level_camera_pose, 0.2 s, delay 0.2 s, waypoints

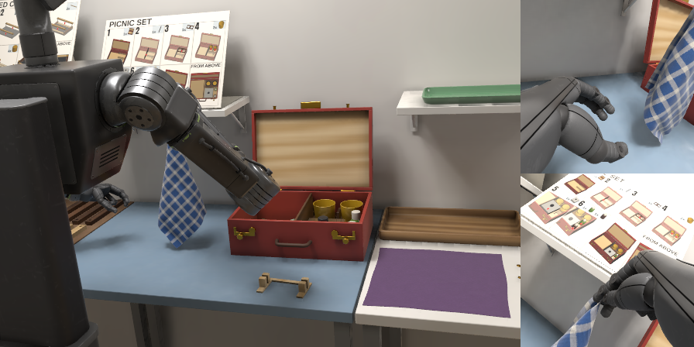R -265 301 1534, -22 79 57, 6 -58 82, 0, tips 10 44 103, 19 41 105, 4 30 101, -9 36 47, -18 35 43. L -448 538 1549, 72 61 -32, -46 9 -88, 37, tips 13 -14 105, 20 -64 105, 6 -64 105, -9 -34 55, -18 -32 50. Base. Camera 1468, -2 29 96, 100 8 0
R434575633478579557506442582000t500500500i500500500m500500500r500500500l500500500 L388634637572561468454509412037t500500500i500500500m500500500r500500500l500500500 B500500500

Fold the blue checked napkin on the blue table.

R434575634477579557506443582000t505517492i496487494m500498499l501499501 Lr500500499l501500499 B500499500
